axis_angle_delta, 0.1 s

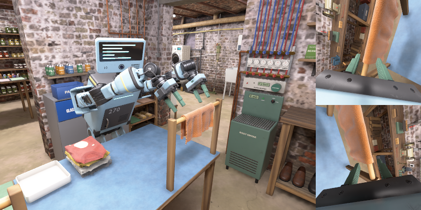R 756 -103 1206, 66 17 -73, 74 2 67, 49. L 754 114 1204, 66 -15 -73, -74 -2 -67, 47. Base. Camera 1246 -726 1478, -67 67 -32, 71 71 1

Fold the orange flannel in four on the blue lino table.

right position: 0.8 -0.1 -1.0; rotation: -0.70 0.08 -0.71 0.7; gripper: 4.6
left position: 0.8 -0.8 -1.0; rotation: 0.90 -0.14 0.40 0.8
base: 0.0 0.0 0.0
